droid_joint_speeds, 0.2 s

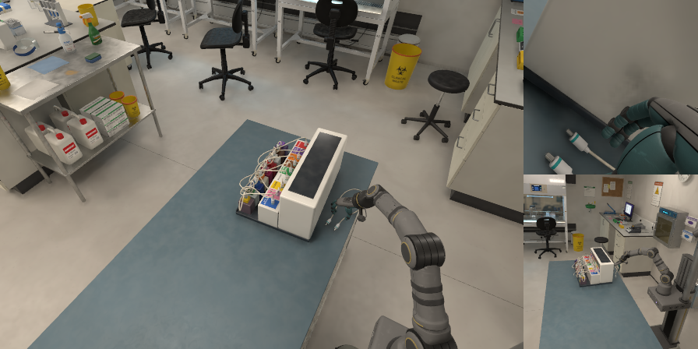R joints 50 36 -8 84 47 43 -75, 429 -392 930, 0 0 -100, 98 -18 0, 41, tips 12 13 104, 20 66 105, 5 66 105. Torso joints 525. Base. Camera 325 433 1977, 34 -60 -72, -87 -49 -1

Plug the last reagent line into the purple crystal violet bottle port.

[0.00, 0.02, 0.00, -0.02, 0.00, 0.00, 0.00, 0.50, 0.000, 0.000, 0.000, 0.000, 0.000, 0.000, 0.000, 0.000, 0.000, 0.000, 0.000, 0.000, 0.00]
